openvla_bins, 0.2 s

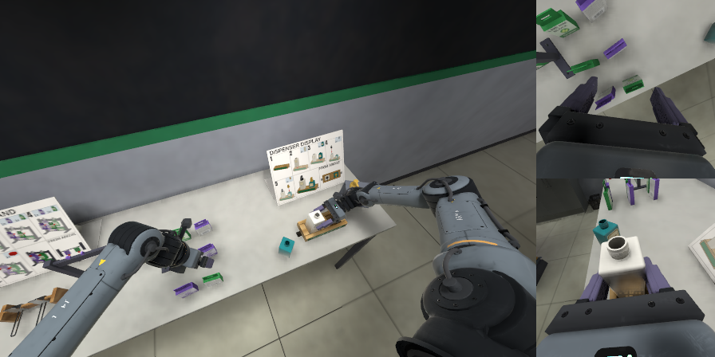R 210 189 860, -84 53 14, -36 -73 59, 58. L -242 273 655, 7 48 88, 96 20 -19, 94. Base. Camera 879, 0 -63 -78

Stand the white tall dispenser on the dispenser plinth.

128 130 131 128 129 127 218 128 128 128 128 128 128 255 128 128 128
